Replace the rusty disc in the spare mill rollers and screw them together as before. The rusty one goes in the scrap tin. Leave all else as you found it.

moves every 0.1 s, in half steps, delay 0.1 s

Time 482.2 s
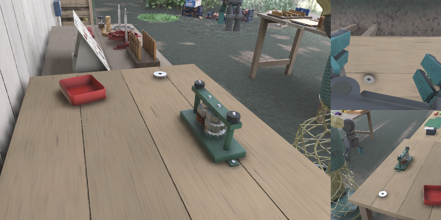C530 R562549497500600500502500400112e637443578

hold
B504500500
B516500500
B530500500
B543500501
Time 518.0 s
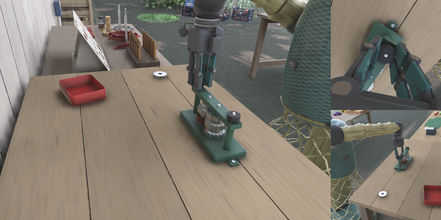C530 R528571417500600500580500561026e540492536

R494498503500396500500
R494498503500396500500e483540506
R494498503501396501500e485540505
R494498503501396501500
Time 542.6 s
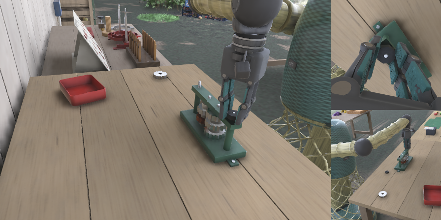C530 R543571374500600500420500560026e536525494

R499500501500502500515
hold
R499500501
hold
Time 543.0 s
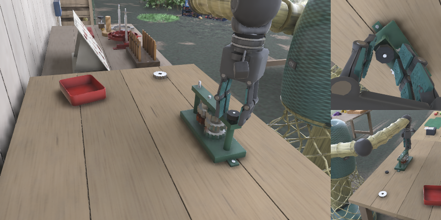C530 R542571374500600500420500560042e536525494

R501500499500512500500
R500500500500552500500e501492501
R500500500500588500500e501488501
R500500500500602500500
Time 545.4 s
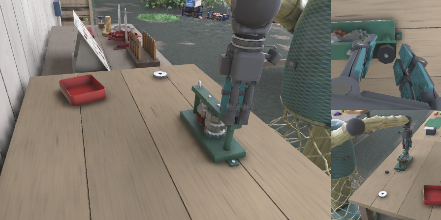C530 R542571374500600500488500401042e548493493

R503498500500604500500e529458489
R500498500500604500500e529460489
R499500501500606500500e532460486
R500498500500606500500
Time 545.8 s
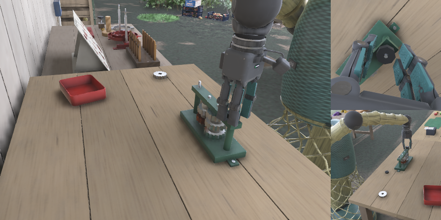C530 R542571374500600500422500438042e554484490

R503498500500592500500e534462485
R503498500500552500500
R499500501
hold
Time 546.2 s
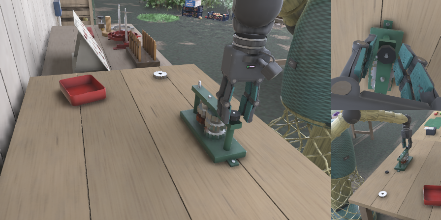C530 R543571374500600500401500486042e561477488

hold
R501500499500500500460
R500500500500500500460
R500500500500500500460
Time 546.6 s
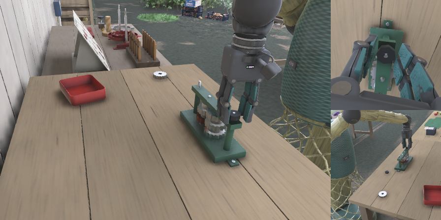C530 R542571374500600500401500486034e561477488

hold
R500500500500486500500
R500500500500448500500e479522511
R500500500500412500500e465538517
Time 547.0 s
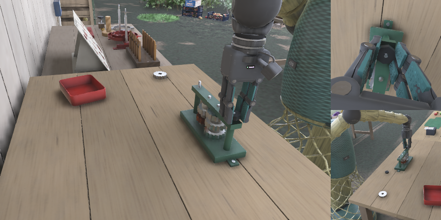C530 R542571374500600500403500477026e561477488

R500500500500398500500e461546518
R500500500500394500500
R500500500499394499500e466544515
R500500500499396499500e466546515
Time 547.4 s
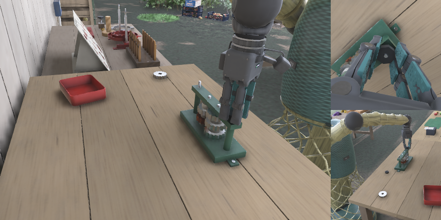C530 R542571374500600500445500416026e553485491

R500500500500396500500e471544514
R500500500497396500500
R500500500499396499500e476542511
R499500501499396499500e478542509
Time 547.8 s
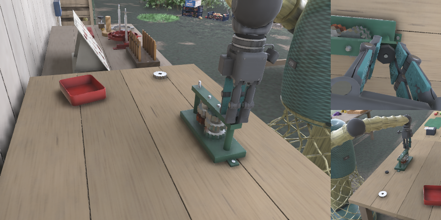C530 R542571374500600501520500402026e547494493

R499500501499394499500e478544509
R499500501497394500500e479540508
R499500501499396499500e483538506
R499500501499396499500e485536505
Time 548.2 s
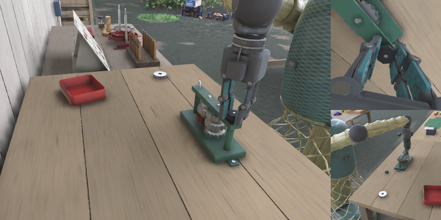C530 R543571374500600500583500445026e543503494

R499500501499396499500e485536505
R499500501499396499500e486534503
R499500501499394499500e487534505
R499500501499394499500e489532503
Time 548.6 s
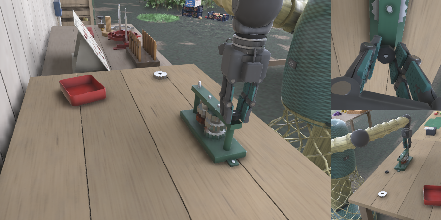C530 R543571374500600500598500520026e540510494

R499500501499396499500e490530502
R499500501500396500500e492530500
R499500501500396500500
R497500503500396500500e494520500
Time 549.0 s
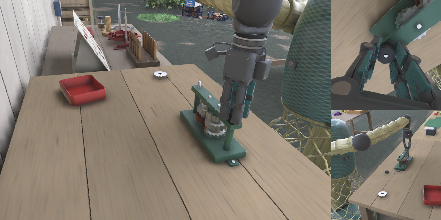C530 R543571374500600500555500583026e538517495

R497500503500396500500e493526502
R497500503500394500500e494524500
R499500501500394500500e496520502
R499502501500396500500e496520502
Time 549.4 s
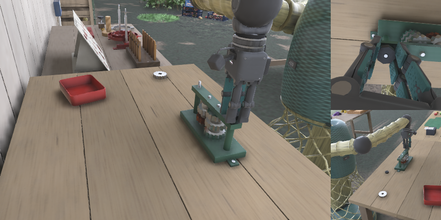C530 R543571374500600500480500598026e537521494

R499502501500396500500e496520502
R497502503500408500500
R497502503500448500500
R499502501500484500500
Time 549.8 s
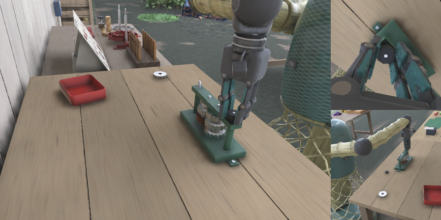C530 R543571374500600500422500562026e537525494

hold
hold
R497502503499500499515
Re497508503
hold
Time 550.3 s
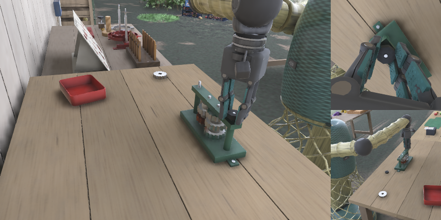C530 R543571374500600500420500560029e536525494

R501498499
R503498497501514501500
R501500499501552501500e503490497
R500500500500588500500e501490501
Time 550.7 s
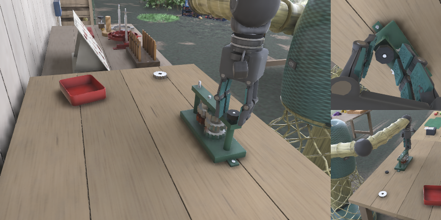C530 R542571374500600500422500563042e537525494

R500500500500602500500e502488504
R501500501500604500500
R500498500500606500500e504478501
R500498500500606500500
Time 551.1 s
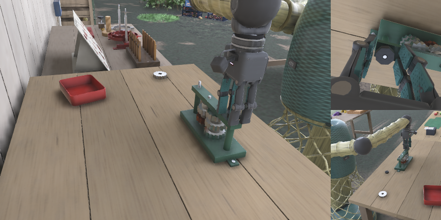C530 R542571374500600500482500598042e537522494

R500500500500604500500e504480501
R500500500500604500500
R503500500500604500500e506478503
R501500501500604500500e506480503
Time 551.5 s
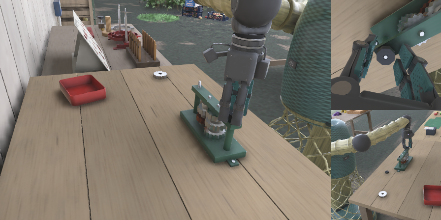C530 R542571374500600500557500582042e538516495

R500498500500604500500
R500498500500606500500e508472500
R501498499500606500500
R500500500500604497500e508474500
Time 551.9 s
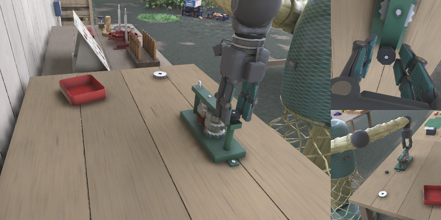C530 R542571374500600500598500517042e540511495

R500500500500604500500e511472500
R500500500500604500500
R501498499500604500500e514466497
R500498500500604500500
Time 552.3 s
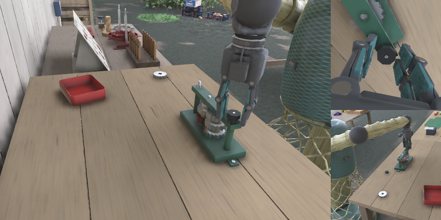C530 R542572374500600500582500443042e543504494

R500500500500604500500e517466497
R501498501500604500500
R501498501500604500500e520464497
R500500500500606500500
